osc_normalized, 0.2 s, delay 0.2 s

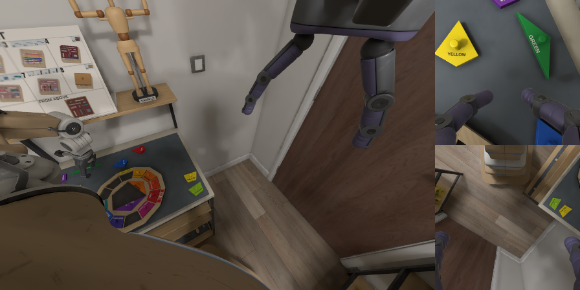R 283 24 530, 0 0 -100, 0 100 0, 126, tips 0 -74 146, 0 74 147. L 137 751 79, -12 41 -91, 80 58 16, 31, tips 0 24 146, 0 -24 147. Base. Camera 85 43 651, 61 33 -72, 48 -88 0

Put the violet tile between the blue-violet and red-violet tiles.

[0.000, 0.000, 0.000, 0.000, 0.000, 0.000, -1.00, 0.000, 0.000, 0.000, 0.000, 0.000, 0.000, -0.174, 0.270, -0.005, 0.147, 0.145, -0.213, 0.50, 0.000, 0.000, 0.000, 0.000, 0.000, 0.000, 0.000, 0.000, 0.000]
